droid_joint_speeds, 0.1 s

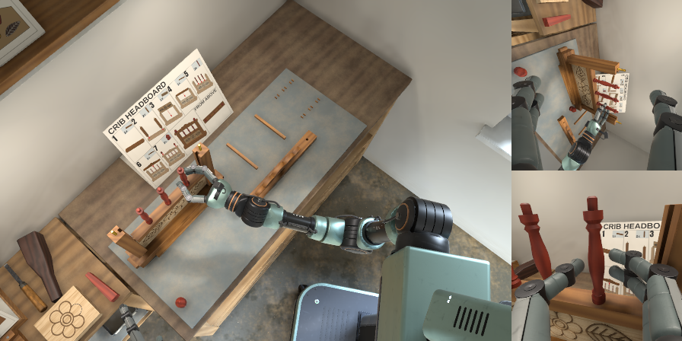R joints 9 4 97 -42 -22 134, 690 -318 251, 97 -26 0, -26 -97 -1, 29, tips 0 -24 146, 12 22 146, -12 22 146. L joints 44 1 100 37 -98 156, 660 106 401, 57 -58 -57, 41 -41 82, 126, tips 0 75 145, 12 -74 147, -12 -74 147. Torso joints 797. Base. Camera 401 60 1415, 7 -36 -93, -98 -19 0

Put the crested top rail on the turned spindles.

[0.00, 0.00, 0.00, 0.00, 0.00, 0.00, 0.74, 0.000, 0.000, 0.000, 0.000, 0.000, 0.000, 0.000, 0.000, 0.000, 0.00, 0.00, 0.00, 0.00, 0.00, 0.00, 0.00, 0.000, 0.000, 0.000, 0.000, 0.000, 0.000, 0.000, 0.000, 0.000, 0.000, 0.000, 0.000, 0.00]
